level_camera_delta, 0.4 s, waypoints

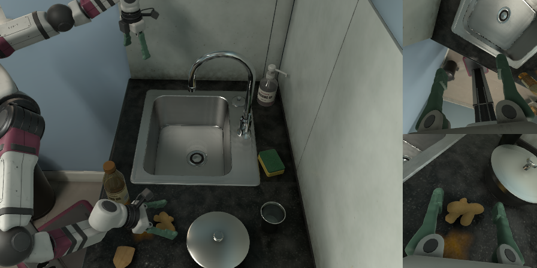R -98 974 521, 75 61 26, 34 -1 -94, 100. L -227 725 1064, 0 100 0, 69 0 -73, 100. Camera 1857, 1 74 67, 100 -1 0

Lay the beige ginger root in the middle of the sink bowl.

R502523502500497501500 L500500500
